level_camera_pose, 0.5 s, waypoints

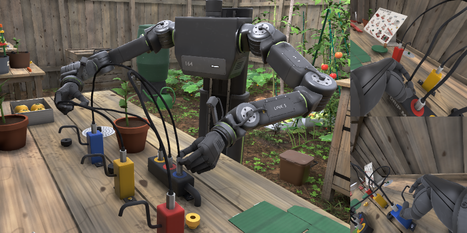R -269 249 824, 69 42 -59, -65 0 -76, 14, tips 14 21 91, 14 59 91, 5 37 62, -8 34 55, -18 33 50. L 10 315 635, -88 48 1, 1 0 100, 0, tips 15 -29 91, 16 -45 92, 6 -37 62, -8 -34 56, -18 -33 50. Base. Camera 391, 1 31 95, 100 -2 0
R433562456569542441435500424014t500500500i500500500m500500500r500500500l500500500 L502579409412548501501500600000t500500500i500500500m500500500r500500500l500500500 B500500500

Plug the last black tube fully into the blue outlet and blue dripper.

Rt500499500m500499499l500500499 L502582409412548501502500600000t503479485i505519484m500500496r500500497l501500498
